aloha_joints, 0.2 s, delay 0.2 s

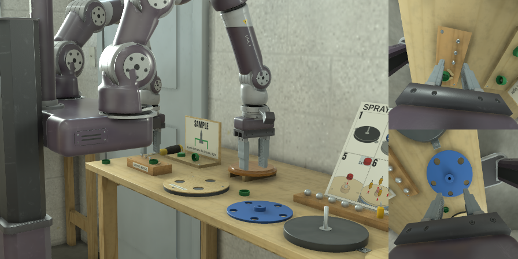R joints 8 20 38 100 0 22 -90, 400 -238 129, 1 0 -100, -99 14 -1, 48. L joints 19 40 28 92 0 20 -109, 425 314 68, -1 0 -100, 100 1 -1, 42. Torso joints 823. Base. Camera -524 -1240 447, 58 80 -17, 81 -59 1
[0.331, 0.694, 0.496, 1.604, 0.000, 0.357, -1.894, 0.45, 0.146, 0.343, 0.670, 1.744, -0.002, 0.376, -1.571, 0.51, 0.823, 0.000, 0.000, 0.000]

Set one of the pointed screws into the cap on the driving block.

[0.330, 0.709, 0.498, 1.594, -0.004, 0.350, -1.889, 0.25, 0.145, 0.343, 0.670, 1.744, -0.003, 0.377, -1.571, 0.51, 0.823, 0.000, 0.000, 0.000]
